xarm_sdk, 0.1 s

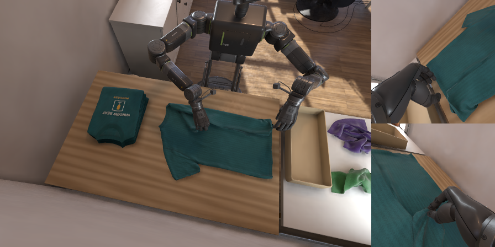R 610 -71 78, 7 16 -98, 87 48 14, 0, tips 15 38 125, 22 49 125, 8 49 126, -12 47 121, -28 49 110. L 552 283 172, -3 1 -100, -99 14 3, 36, tips 15 -22 124, 21 -72 126, 4 -72 125, -12 -73 122, -27 -75 109. Base. Camera 1037 -83 1070, -39 -9 -92, -21 98 -1
right.set_servo_cartesian([610.4, -70.7, 78.0, 171.9, -5.9, 119.9])
right.set_gripper_position(0)
right.move_thumb(15.4, 37.7, 125.0)
right.move_index(21.7, 49.2, 125.3)
right.move_middle(8.0, 49.1, 125.7)
right.move_ring(-12.4, 47.0, 121.4)
right.move_little(-27.7, 48.9, 109.6)
left.set_servo_cartesian([551.8, 282.9, 171.8, 178.2, 0.1, -97.9])
left.set_gripper_position(315)
left.move_thumb(15.0, -21.6, 124.2)
left.move_index(21.1, -72.4, 125.6)
left.move_middle(3.6, -71.9, 125.3)
left.move_ring(-12.1, -73.0, 121.7)
left.move_little(-27.4, -75.3, 109.0)
base.move(0.0, 0.0, 0.0)

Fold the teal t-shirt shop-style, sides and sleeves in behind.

right.set_servo_cartesian([616.2, -67.9, 76.7, 173.4, -4.5, 119.7])
right.set_gripper_position(4)
right.move_thumb(20.2, 76.5, 104.2)
right.move_index(18.6, 26.9, 114.0)
right.move_middle(4.8, 38.0, 119.2)
right.move_ring(-12.4, 46.9, 121.4)
right.move_little(-27.6, 48.9, 109.6)
left.set_servo_cartesian([551.7, 282.8, 171.8, 178.2, 0.2, -97.9])
left.set_gripper_position(319)
left.move_thumb(14.9, -21.6, 124.2)
left.move_ring(-12.1, -72.9, 121.7)
left.move_little(-27.6, -74.9, 109.0)
